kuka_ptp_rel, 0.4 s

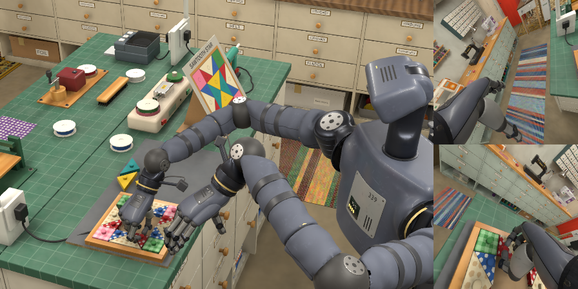R joints 64 64 -73 88 89 -47 -17, 586 -344 890, 0 0 -100, 82 57 0, 2, tips 18 34 106, 18 58 108, 7 45 63, -10 42 56, -22 42 51. L joints 106 17 -78 96 70 -98 76, 536 -7 1171, 0 0 -100, -100 0 0, 96, tips 15 12 123, 21 -106 124, 4 -106 125, -13 -107 122, -28 -104 102. Torso joints 692. Camera 851 926 2064, -30 -78 -56, -94 35 1

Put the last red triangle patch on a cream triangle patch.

R: PTP_REL {A1 -0.31, A2 -0.27, A3 -0.10, A4 -0.18, A5 -0.23, A6 0.39, A7 0.07}
R: GRIP(0.0)
R: SET_thumb({thumb_x -0.6, thumb_y -0.3, thumb_z 1.3})
R: SET_index({index_x -0.1, index_y -1.1, index_z -1.3})
